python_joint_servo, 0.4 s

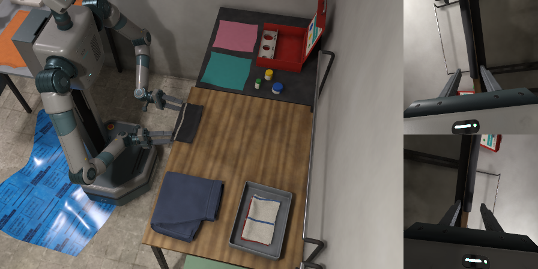R joints 18 36 -88 102 -83 -73 24, 501 -114 800, 97 20 10, -10 -1 99, 60. L joints 15 33 -84 102 -85 -69 21, 500 96 799, 97 -21 10, 10 0 -99, 59. Torso joints 760. Base. Camera 923 -1089 2436, -14 53 -84, 97 22 -2
right.servo_j([0.321, 0.620, -1.541, 1.783, -1.449, -1.269, 0.416])
right.gripper.move(0.060)
left.servo_j([0.263, 0.584, -1.458, 1.776, -1.475, -1.209, 0.374])
left.gripper.move(0.059)
torso.move(0.760)
base.move(0.000, 0.000, 0.000)

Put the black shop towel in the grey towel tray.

right.servo_j([0.319, 0.629, -1.539, 1.811, -1.443, -1.270, 0.397])
right.gripper.move(0.050)
left.servo_j([0.272, 0.594, -1.472, 1.804, -1.461, -1.221, 0.354])
left.gripper.move(0.050)
